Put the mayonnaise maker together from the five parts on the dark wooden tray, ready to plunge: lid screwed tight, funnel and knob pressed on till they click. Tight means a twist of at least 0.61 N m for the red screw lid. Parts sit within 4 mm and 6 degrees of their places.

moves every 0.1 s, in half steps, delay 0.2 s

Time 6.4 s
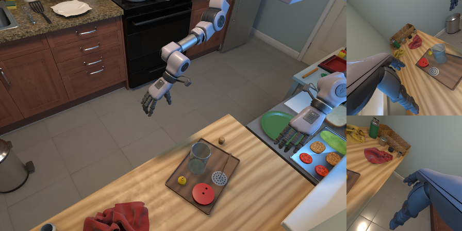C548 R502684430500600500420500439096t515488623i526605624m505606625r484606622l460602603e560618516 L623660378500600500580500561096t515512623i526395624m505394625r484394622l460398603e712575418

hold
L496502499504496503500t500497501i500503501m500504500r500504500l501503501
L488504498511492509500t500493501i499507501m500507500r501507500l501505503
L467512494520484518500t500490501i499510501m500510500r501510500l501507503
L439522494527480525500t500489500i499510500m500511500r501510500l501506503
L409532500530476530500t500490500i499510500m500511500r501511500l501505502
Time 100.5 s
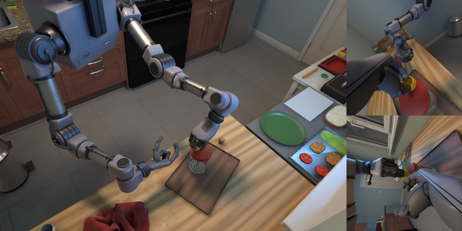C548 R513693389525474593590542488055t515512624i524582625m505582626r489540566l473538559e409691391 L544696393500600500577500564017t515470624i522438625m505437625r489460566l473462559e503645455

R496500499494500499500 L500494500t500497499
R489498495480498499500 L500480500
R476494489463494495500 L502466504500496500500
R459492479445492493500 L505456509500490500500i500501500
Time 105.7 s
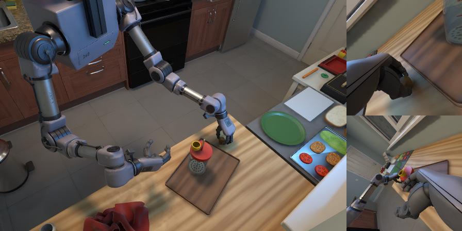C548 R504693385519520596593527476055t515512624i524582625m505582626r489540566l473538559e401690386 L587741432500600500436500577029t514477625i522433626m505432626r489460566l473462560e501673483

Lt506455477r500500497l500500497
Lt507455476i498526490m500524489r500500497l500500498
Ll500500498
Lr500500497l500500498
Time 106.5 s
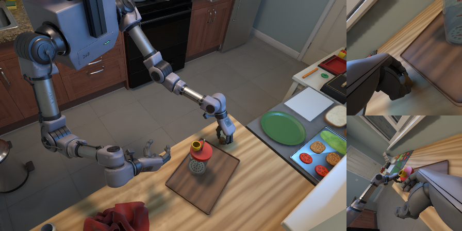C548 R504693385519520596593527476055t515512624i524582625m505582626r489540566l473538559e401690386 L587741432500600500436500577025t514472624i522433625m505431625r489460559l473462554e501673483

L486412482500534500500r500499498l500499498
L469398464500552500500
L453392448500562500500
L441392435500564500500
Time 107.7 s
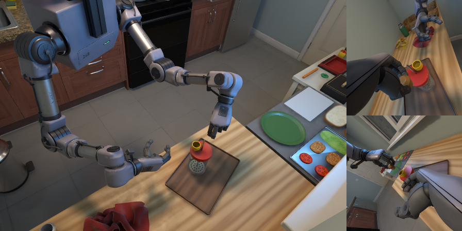C548 R504693385519520596593527476055t515512624i524582625m505582626r489540566l473538559e401690386 L559686401501600500538500593025t514472624i522433625m505431625r488458556l472461551e503656464

L474490473500544500500
L491506491500522502500
hold
hold
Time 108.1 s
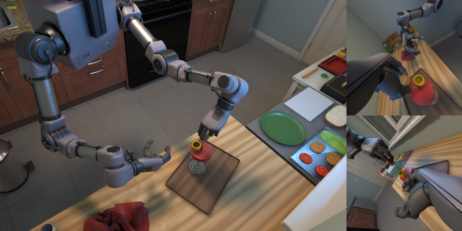C548 R504693385519520596593527476055t515512624i524582625m505582626r489540566l473538559e401690386 L551680393500600501570499572025t514472624i522433625m505431625r488458556l472461551e506640455

hold
hold
L500502500
L500506502
L498508502
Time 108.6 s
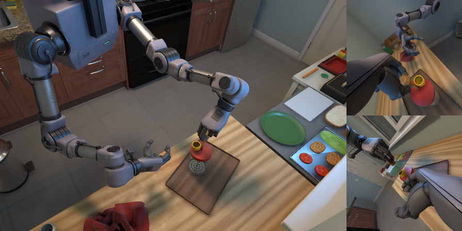C548 R504693385519520596593527476055t515512624i524582625m505582626r489540566l473538559e401690386 L551680393500600500570500571025t514472624i522433625m505431625r488458556l472461551e507637455

L498510502
L500512500
L500512500
L500510500
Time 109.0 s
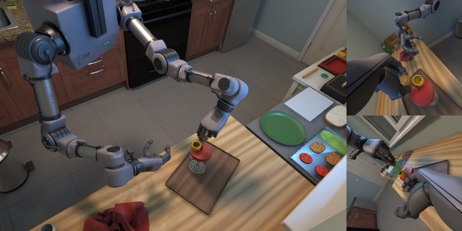C548 R504693385519520596593527476055t515512624i524582625m505582626r489540566l473538559e401690386 L551682393500600500570500571025t514472624i522433625m505431625r488458556l472461551e507639455

L500510500
L500510500
L502510500
L500512500
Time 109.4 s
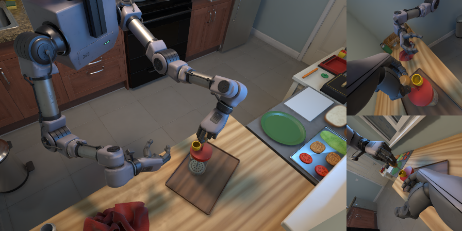C548 R504693385519520596593527476055t515512624i524582625m505582626r489540566l473538559e401690386 L551684393500600500570500571025t514472624i522433625m505431625r488458556l472461551e507639455

L500512500
L500510500
L500506500
L500504500
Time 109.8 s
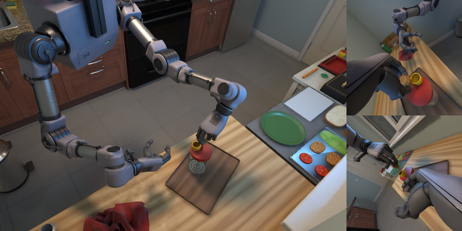C548 R504693385519520596593527476055t515512624i524582625m505582626r489540566l473538559e401690386 L551687393500600500570500571025t514472624i522433625m505432625r488458556l472461551e507639455

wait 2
L498506502
L498510502
L496514502
L497518504
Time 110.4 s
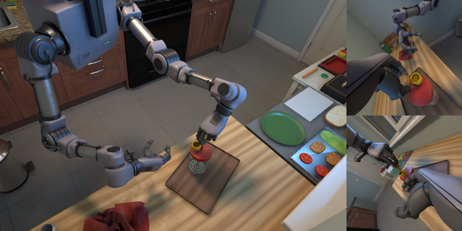C548 R504693385519520596593527476055t515512624i524582625m505582626r489540566l473538559e401690386 L551687393500600500570500571025t514472624i522433625m505432625r488458556l472461551e507639455

L495522505
L495524507
L495524507
Lt504470483i499514495m500523490r500499500l500499500
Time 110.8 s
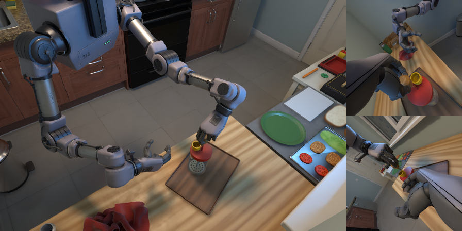C548 R504693385519520596593527476055t515512624i524582625m505582626r489540566l473538559e401690386 L551687393500600500570500571024t514472624i522433625m505432625r488458556l472461551e507640456

L504492498t504480489m500508498
L503486496t503486494i499514495m500505500r500499499l500499499
L503484496t499516508i500495502m500489506r500503510l501503508
R500500500 L503486496t499512507i500498502l501503509
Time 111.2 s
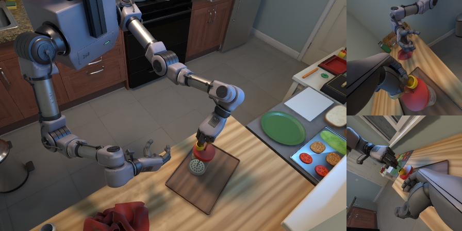C548 R504693385519520596593527476055t515512624i524582625m505582626r489540566l473538559e401690386 L550690394500600500570500571000t516449617i521444623m505450619r488457556l472460551e506641456

Lt499508506i500501501m500491504
Lt499500502i500504500
L500500500t499497501i500505500
Li500504500
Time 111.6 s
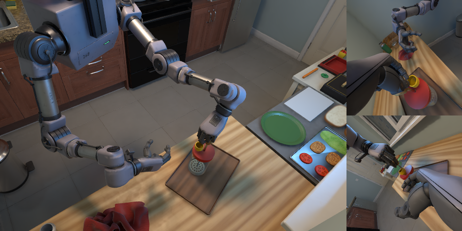C548 R504693385519520596593527476055t515512624i524582625m505582626r489540566l473538559e401690386 L551687393500600500570500571003t516459623i521441625m505441625r489460565l473463558e507639455

Li500505500
L498500502t501489495i500505497m500506497r500500499l500500499
L495500505t502481491i499508496m500510496r500500497l500500497
L489500506
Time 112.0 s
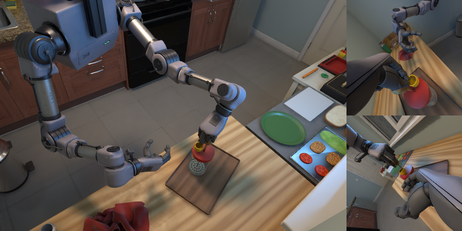C548 R504693385519520596593527476055t515512624i524582625m505582626r489540566l473538559e401690386 L551687393500600500570500571000t515458625i521446626m505439625r489460566l473463560e507639455

L487500508m500505498r500500497l500500497
L485500508t502487495r500500497l500500498
L485500510t502488495l500500498
L483498510r500500497l500500498
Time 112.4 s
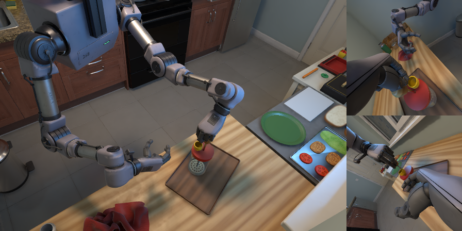C548 R503693385519520596593527476055t515512624i524582625m505582626r489540566l473538559e401690386 L549687394500600500570500571000t515452622i521445625m505445623r489460563l473463557e505644456

L479494513l500499498
L481480512t503484493i499511496m500505498r500499497l500499498
L491460505t504481491i499513495m500506497l500499498
L509452495t504478489i499515494m500508497l500499498
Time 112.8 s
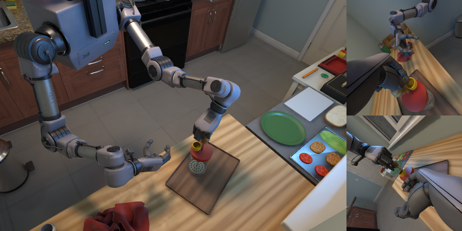C548 R504693385519520596593527476055t515512624i524582625m505582626r489540566l473538559e401690386 L545687396500600500570500571000t514452623i521445625m505445623r489460559l473462554e501650456

L524460485t505475486i499517492m500509495r500499499
L532476482t505472484i499518492m500510495l500499499
L532488482t505473485r500499498l500499499
L525498487t504482491i499512495m500505498r500499498l500499498
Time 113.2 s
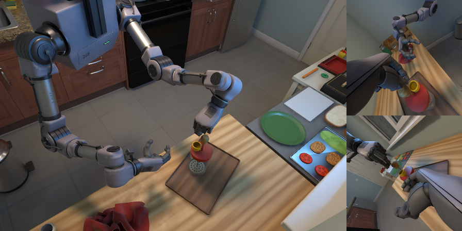C548 R504693385519520596593527476055t515512624i524582625m505582626r489540566l473538559e401690386 L545680396500600500570500571000t514452623i521445625m505446623r488459557l473461552e502647455

Lt502491495i499508497m500501500r500499498
Lt501499499i500503499m500497501r500499498l500499498
Lt500503500i500501500m500495502r500499500l500499500
L500500500r500500502l500500502
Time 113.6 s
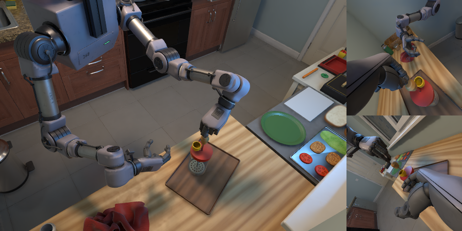C548 R504693385519520596593527476055t515512624i524582625m505582626r489540566l473538559e401690386 L551677393500600501570500571000t514451622i521445625m505446623r488457555l472460550e507637455

L504504499r500501504l500501504
L506510499t501494498i500504499m500502499r500502505l500502504
L506514501t503481491i499511496m500509496
L504514499t505470483i499517492m500515492r500500501
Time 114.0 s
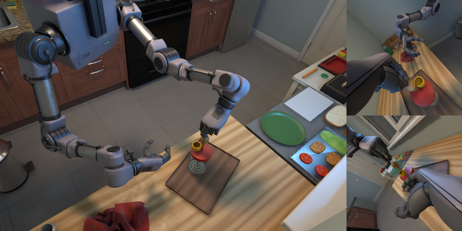C548 R504693385519520596593527476055t515512624i524582625m505582626r489540566l473538559e401690386 L551678393500600500570500571000t514455623i521445626m505441625r488457556l472460551e507637455

L502512500t504478488i499513494m500510495r500499497l500499498
L500512502t503488494i499508497m500505498r500499497
L499514504t502497498i500503499m500501500
L497518504t501505501i500498501m500496501r500499498l500499498
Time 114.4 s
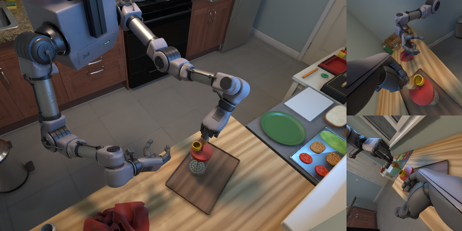C548 R504693385519520596593527476055t515512624i524582625m505582626r489540566l473538559e401690386 L552680393500600500570500571000t513450621i521447625m505445624r488458559l473461554e508636455

L497522504r500499499l500500499
L497526506r500500502l500501501
L497526506m500500501r500501503l500501503
Lr500502503l500501503
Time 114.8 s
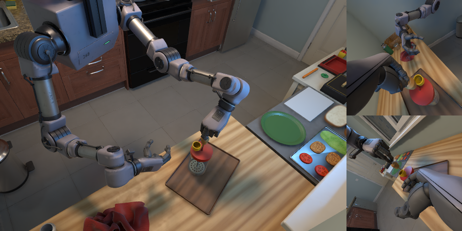C548 R504693385519520596593527476055t515512624i524582625m505582626r489540566l473538559e401690386 L552681393500600500570500571000t513455622i521448625m505442625r488457555l472460551e508637455

Lr500501502
Lt501500499m500501500r500501502
Lm500501500l500500501
L497520506m500501500
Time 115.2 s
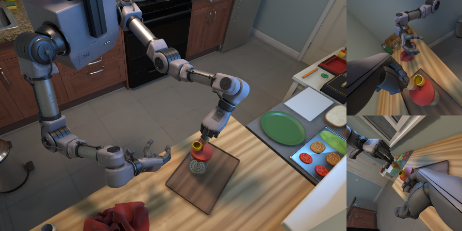C548 R504693385519520596593527476055t515512624i524582625m505582626r489540566l473538559e401690386 L552681393500600499570500571000t512457622i521449624m505442625r488459559l473461554e508638455

L499512504m500500501
L501498504t501502500i501493502m500498500r500500501
L502480502t500514502i502483503m500490501r500500503l500501502
L502456500t500527502i502474502m500482500r500501505l500501504
L502432498t500528501i502477500m500481500r500501505l500501504
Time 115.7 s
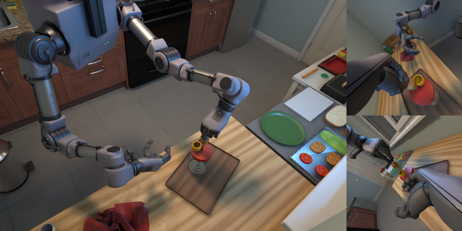C548 R504693385519520596593527476055t515512624i524582625m505582626r489540566l473538559e401690386 L552681393500600500570500571000t513457621i521447625m505442625r488459560l473461555e508637455

L500432500t501518500
L498448500t501508500
L498470500i500499499l500500501
L500488500t501500500i500501499
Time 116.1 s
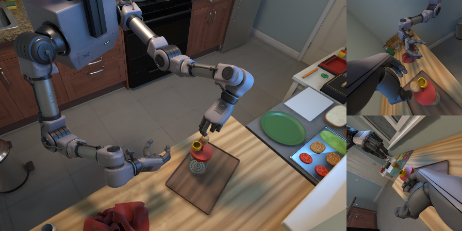C548 R504693385519520596593527476055t515512624i524582625m505582626r489540566l473538559e401690386 L552671393500600500570500571046t513483623i523421627m505423625r489460566l473462559e509633454

Lt501499501
hold
L500500500
Lt501499500i500501500
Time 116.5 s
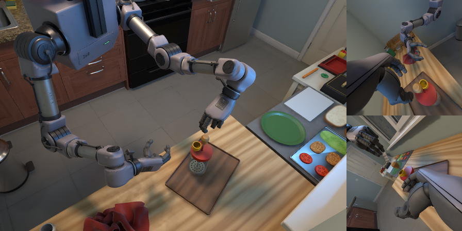C548 R504693385519520596593527476055t515512624i524582625m505582626r489540566l473538559e401690386 L552665393500600500570500571052t514487623i524420626m505420625r489460566l473462560e509632454

hold
hold
hold
hold
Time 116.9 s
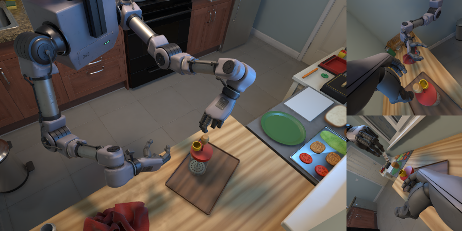C548 R504693385519520596593527476055t515512624i524582625m505582626r489540566l473538559e401690386 L552665393500600500570500571051t515486624i523420626m505420625r489460566l473462560e509632454

hold
hold
hold
hold
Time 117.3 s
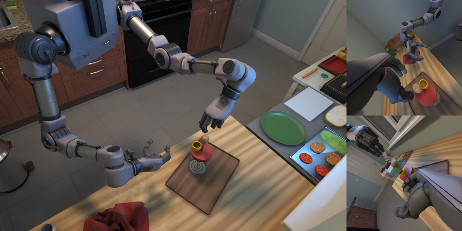C548 R504693385519520596593527476055t515512624i524582625m505582626r489540566l473538559e401690386 L552665393500600500570500571050t515486624i523420626m505420625r489460566l473462560e509632454

done
